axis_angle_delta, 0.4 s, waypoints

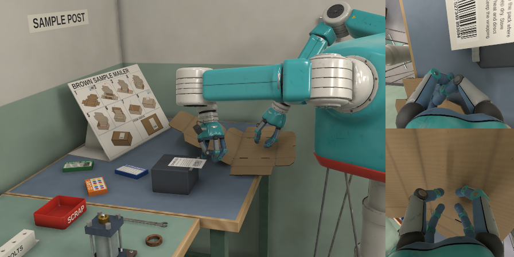R 478 -85 39, 36 24 -90, -92 26 -30, 33, tips 0 -23 123, 23 0 123, 0 23 123, -24 0 123. L 450 193 47, -33 18 -93, 41 91 3, 0, tips 0 -25 79, -13 0 93, 0 1 108, -98 0 106. Base. Camera -409 1102 554, 69 -66 -30, -70 -71 -4

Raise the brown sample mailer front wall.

right position: -0.2 -0.3 -2.0; rotation: 0.52 -0.85 -0.04 12.9; gripper: 3.3; thumb: 0.0 -0.1 0.0; index: 0.0 0.0 0.0; middle: 0.0 0.0 -0.1; ring: 0.1 0.0 0.0
left position: 0.0 -0.1 0.0; rotation: 0.15 -0.82 -0.55 0.2; thumb: 0.0 0.1 0.7; index: -0.4 0.0 -1.0; middle: 0.0 1.1 -1.3; ring: 0.0 0.0 0.1
base: -0.1 0.0 -0.1
